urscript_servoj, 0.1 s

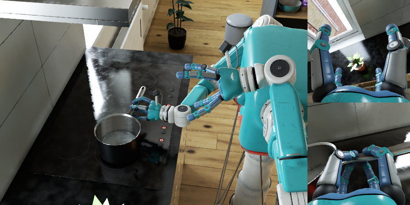R joints 37 5 -62 85 131 83 48, 542 -33 116, 98 -18 -9, -18 -58 -80, 7, tips 0 -11 122, 20 0 121, 0 10 122, -14 0 122. L joints 1 98 73 137 -87 92 -14, 292 375 560, 94 3 -33, 14 -93 33, 126, tips 0 73 123, 73 0 123, 0 -73 123, -73 0 123. Torso joints 585. Camera 257 1092 1132, 13 -75 -65, -99 -17 -1
servoj([0.6524, 0.0909, -1.0833, 1.4830, 2.2841, 1.4449, 0.8292]) # right
rq_move(241) # right
set_thumb([0.000, -0.011, 0.122]) # right
set_index([0.020, 0.000, 0.121]) # right
set_middle([0.000, 0.010, 0.122]) # right
set_ring([-0.014, 0.000, 0.122]) # right
servoj([0.0120, 1.7154, 1.2811, 2.3921, -1.5161, 1.5981, -0.2436]) # left
rq_move(0) # left
set_thumb([0.000, 0.073, 0.123]) # left
set_index([0.073, 0.000, 0.123]) # left
set_middle([0.000, -0.073, 0.123]) # left
set_ring([-0.073, 0.000, 0.123]) # left
set_torso([0.585])

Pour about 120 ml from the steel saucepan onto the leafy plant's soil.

servoj([0.6408, 0.0863, -1.0867, 1.4612, 2.2554, 1.4276, 0.8854]) # right
rq_move(255) # right
set_thumb([-0.001, 0.018, 0.098]) # right
set_index([-0.016, 0.000, 0.095]) # right
set_middle([-0.002, -0.028, 0.082]) # right
set_ring([0.024, 0.000, 0.087]) # right
servoj([0.0134, 1.7129, 1.2837, 2.3936, -1.5142, 1.6009, -0.2441]) # left
